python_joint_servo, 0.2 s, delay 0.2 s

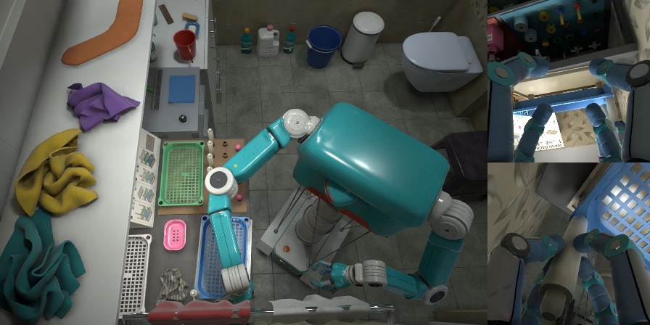R joints 76 33 -63 71 -97 81 28, 563 -105 165, 8 20 -98, -91 -38 -15, 16, tips 0 -15 122, 14 0 122, 0 15 122, -15 0 122. L joints 20 28 -35 136 -143 87 131, 354 79 125, 37 -53 -76, 46 82 -34, 50, tips 0 32 123, 32 0 123, 0 -32 123, -32 0 123. Torso joints 525. Base. Camera 601 -95 1316, -35 -24 -91, -59 81 1
right.servo_j([1.326, 0.573, -1.100, 1.241, -1.688, 1.420, 0.483])
right.gripper.move(0.016)
right.move_thumb(0.000, -0.015, 0.122)
right.move_index(0.014, 0.000, 0.122)
right.move_middle(0.000, 0.015, 0.122)
right.move_ring(-0.015, 0.000, 0.122)
left.servo_j([0.345, 0.489, -0.607, 2.366, -2.500, 1.510, 2.279])
left.gripper.move(0.050)
left.move_thumb(0.000, 0.032, 0.123)
left.move_index(0.032, 0.000, 0.123)
left.move_middle(0.000, -0.032, 0.123)
left.move_ring(-0.032, 0.000, 0.123)
torso.move(0.525)
base.move(0.000, 0.000, 0.000)

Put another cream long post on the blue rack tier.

right.servo_j([1.326, 0.574, -1.099, 1.242, -1.687, 1.420, 0.482])
right.gripper.move(0.030)
right.move_thumb(0.000, -0.025, 0.122)
right.move_index(0.025, 0.000, 0.122)
right.move_middle(0.000, 0.025, 0.121)
right.move_ring(-0.025, 0.000, 0.122)
